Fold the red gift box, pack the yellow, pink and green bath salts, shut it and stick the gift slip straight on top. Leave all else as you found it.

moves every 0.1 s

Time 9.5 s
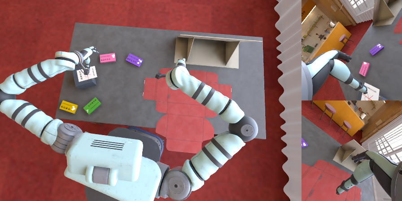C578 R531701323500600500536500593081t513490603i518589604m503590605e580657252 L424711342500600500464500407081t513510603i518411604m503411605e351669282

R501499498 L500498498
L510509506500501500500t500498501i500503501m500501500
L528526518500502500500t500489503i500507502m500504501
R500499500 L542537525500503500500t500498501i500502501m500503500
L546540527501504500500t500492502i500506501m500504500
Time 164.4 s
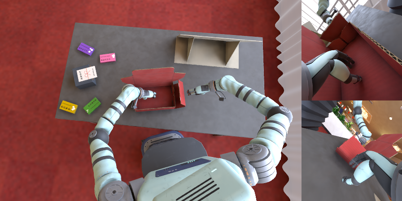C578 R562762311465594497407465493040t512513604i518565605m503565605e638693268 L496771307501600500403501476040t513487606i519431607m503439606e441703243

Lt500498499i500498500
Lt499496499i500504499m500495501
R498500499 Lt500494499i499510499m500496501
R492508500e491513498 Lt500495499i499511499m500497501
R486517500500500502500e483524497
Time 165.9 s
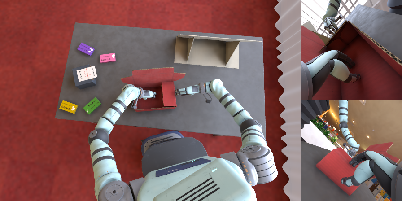C578 R540757309431572494428431494048t512509604i518569605m503571605e619718256 L496771307500600501403501476028t512481605i518441606m503439606e441703243

R477484498500500495500t500494500i500508500m500505500 Lm500502500
R476488498501500488500t501498500i500504500m501500500 Lt501499499
R477493498502500484500t501494500i500507500m500503500 Lm500502499
R478498498502501482500i500502500m500502500 Li500500499
R482502498501500483500t500494500i500504500m500505500 Lm500501500
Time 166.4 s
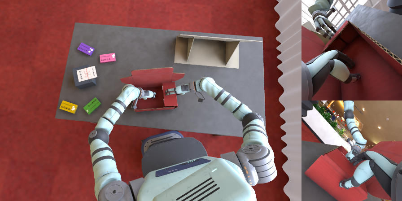C578 R529754309452588496413452493062t513501604i518576606m504575605e620713263 L495771307500600500403500476026t513480604i518443605m503442605e441703243

R487503498501500486500
R491502498501500490500t500497500m500503500 Li500498500
R493501498501500493500 Lm500499500
Rt500501500 Li500500501
R499499499500500499500 Lt500498501
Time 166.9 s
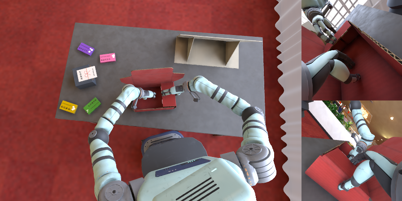C578 R526756308465594497407465493070t513496604i518578606m504579605e618709270 L495771307500600500403500476027t513481604i518441605m503442605e441703243

Rt500506501i500498500m500498500 Lm500498501
Rt500512502i500494501m500496500 Lm500499501
Rt500517502i500491501m500495500
Rt500501500i500502500m500502500 Li500499500
hold
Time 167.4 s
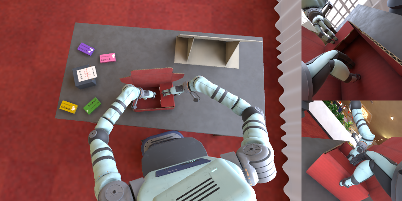C578 R526756308465594497407465493060t513503605i518574606m504576605e618709270 L495771307500600500403500476027t513481605i518442606m503441606e441703243

Rt500495499 Lm500500499
Rt500497499i500503499m500501500
hold
Rt500501500 Lt500498499
Rt500502500
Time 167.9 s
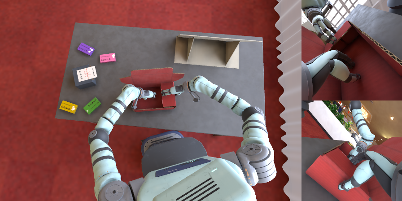C578 R526756308465594497407465493069t513497604i518579605m504579605e618709270 L495771307500600500403500476027t513480605i518441605m503441605e441703243

R498501499500500498500t500501500i500502500m500501500 Lm500500501
R496506498500500495500 L500502499
R496510498501501494500t500503500i500499500m499500500 L500504499
R498511499501501493500i500499500m500499500 L499505498
R499510500500500493500t500504501
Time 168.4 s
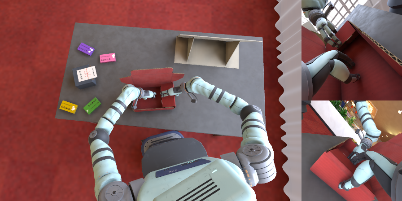C578 R525761308475597498404474493067t513499604i518579605m503579605e616708272 L496771307500600501403501476026t513480604i517442605m503441605e441703243

R500509500500500493500t500516501i500491501m500495500 Lt500498500
R500509500501500493500t501531498i499481500m500490499 Li501499500
R501508500501500493500t503543492i499473498m500486499
R501507500500500494500t503538491
R499507499500500496500t503539486i500480494m500485497 Li500498500
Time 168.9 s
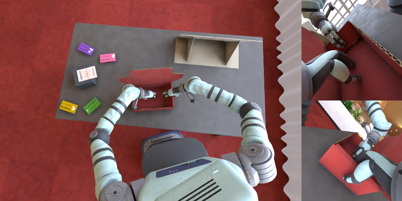C578 R527765308487599499401487493027t513521604i517555604m503565604e614707275 L496771307500600501403500476029t511484605i518442605m503442605e441703243

R497507499500500497500t501516496i500495498m500495499 Lt501495500
R497507499500500497500t500492502i500508502m500505501 Lt502492500i500498501m500498500
R498507499500500497500t500490503i500507503m500506502 Lt502490500i500498501
R500505500500500497500t500490502i500506502m500505501 Lt502491500
R503503500500500497500t500499500i500498500m500497500 L500506499
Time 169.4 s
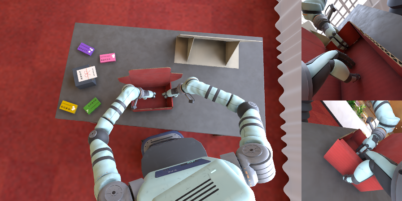C578 R527769308493600499400493493032t513518604i517559606m503565605e613707276 L495771307500600500403500476027t512480605i518440606m503441605e441703243

R504502500501500497500i500497500m500495500 Lt502494499
R504502500t500507500i501499500m500496501
R504500501t500512500m500492501 Li499500500m500501500
R503499501499500501500m500489500 Lt501497499i499500500
R503498501499499502500t500503500m500488500 Lt501499499
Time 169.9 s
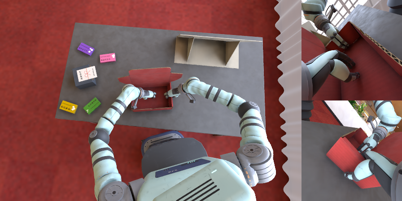C578 R529769308494600499400494493016t513529604i518558606m503556606e613706276 L496771307500600500403500476023t513476604i518441605m503441605e441703243

R503497501500500502500t500501500i500498500m500498499 Lt501500500
R503497501500500502500t500506497i499493498m500499498 Lt501501500
R503497501500500502500t502520492i499485495m500495496
R502497500500500502500t504530484i499478491m501489495 Lt500502501m500499501
R502496500500500502500t504528483i499477490m501488494 Li499499501
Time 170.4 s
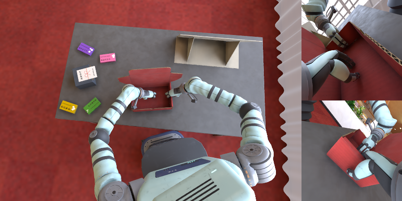C578 R530769309490600499401490493003t514538601i518554604m504554605e615707275 L496772307501600500403501476023t513477604i518442605m503442605e441704243

R503495500500500503500t504524485i499477490m501487494 Lt500503501
R503495500
Ri496477489m500487494 Lt499504501
Lt499505501
Lt499505501
Lt499505501
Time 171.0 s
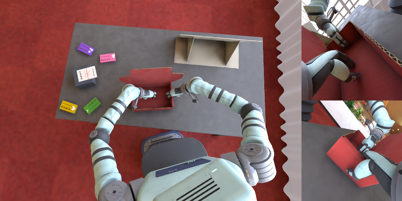C578 R531769309488599499401488493003t514538601i518553605m504554605e616707274 L496771307501600500403501476025t513478604i517440606m503441606e441704243

Lt499506501
Li500501500m500499500
Lt499506501
hold
Lt499506501
Li500502500
R499497501505500501500 Lm500501500
R499499502511500502500 Lt499507501i501502499
R500501503514500502500
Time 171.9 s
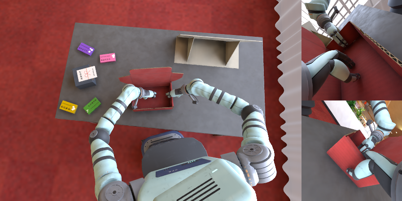C578 R531769309486599509401487491003t515538601i518553605m504554605e617708272 L496771307501600501403501476025t512479604i518441605m503441605e441703243

R500503504514500501500 Li501502499
R499505504514500501500
R499506504513501501500 Li500499501
R500508504509501500500 Lt503508501
R500509505 Lm500499500
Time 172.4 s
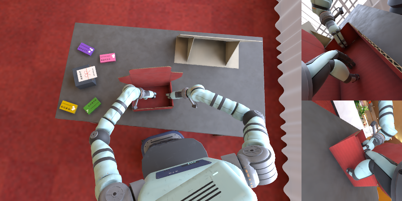C578 R531769310484595528401487489003t515538601i519553604m505554605e619711267 L496771307500600501403500476026t510480604i518442605m503442605e442703244

R500510504 Lt504508501
hold
Lt504506501i500499500
Lt504504501i500498500
Rt502523486i498480491m499489495
Rt501517491i498484494m499491496 Lt504502500
Rt500513494i499487496m499493497 Lt503501500
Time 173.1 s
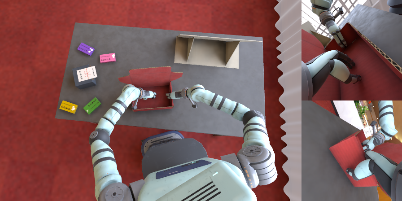C578 R531769310484595528401487489003t515538601i518553604m503553605e619711267 L496771307500600501403500476031t512484605i518441605m503441605e442703244

R500510504t500510496i499490497m500494498 Lt503500500
R500511504t500508497i499491497m500495498 Lt503499500
Rt500506498i499492498 Lt503498500
R501511503t500506498i499493498m500496499 Lm500501500
Rt500505498i500494498 Lt503497500
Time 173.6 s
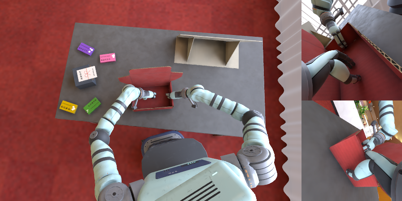C578 R530770310484595528401487489005t514536602i518553605m503553605e619711267 L496771307500600501403500476031t513484604i518441605m503441605e441703243

Rm500497499
Rt500505498 Lt503496500
Ri500495499
Lt503495500i499500500
Rt500503499i499496499m500498499 Li499501500
Rt499501500i499497499 Lt503494500
Rt499500500i499498499m500499499
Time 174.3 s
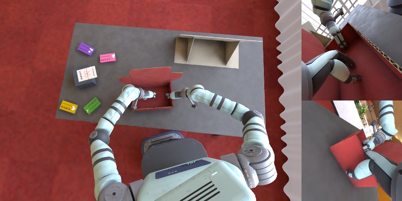C578 R530770310484595528401487489006t514534602i517553605m503553605e619711267 L495771307500600501403500476029t513483605i517440605m503442605e441703243

R501510502t499499501i500499500m500499500 Lt503493500
R502511502 Li500502500
R502511502t500499500 L500506500t503493500
Lt503493500
Lt503492499i500503500
R502511502
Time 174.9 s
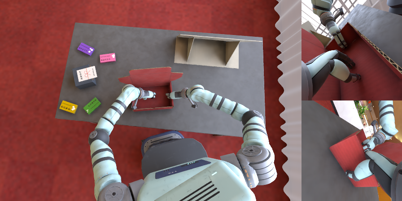C578 R530770311484595528402487489008t513533603i518553605m503553605e619711267 L495771307499600501403499476027t513481605i517442605m503442605e441703244

Rt500500501
hold
Li501501500
Rt500499500i500499500 Lt503492498
Rt500495500i500501500m501500500
